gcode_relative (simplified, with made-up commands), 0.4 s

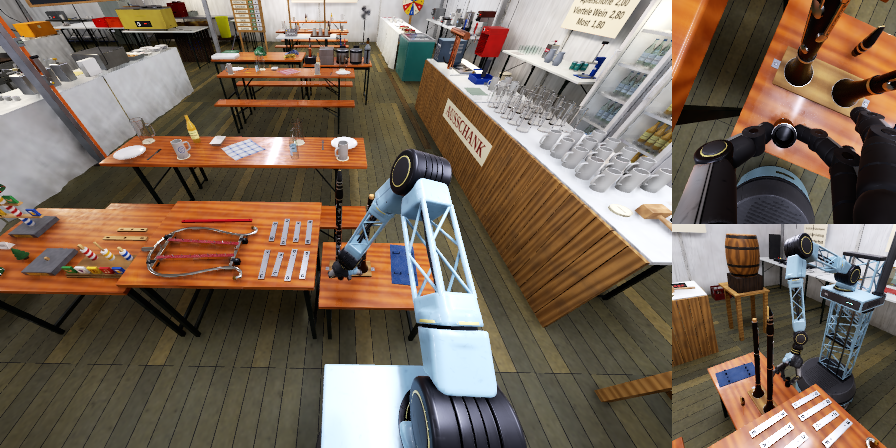R 686 188 171, 32 12 -94, 35 -94 0, 22, tips 0 -24 175, 30 95 176, 0 22 177, -30 95 176. Base. Camera 21 205 1207, 70 1 -71, 1 -100 0

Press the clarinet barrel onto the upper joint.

G91 G1 X1.3 Y-46.1 Z92.6 A-0.4 B0.2 C-0.5 S7.8
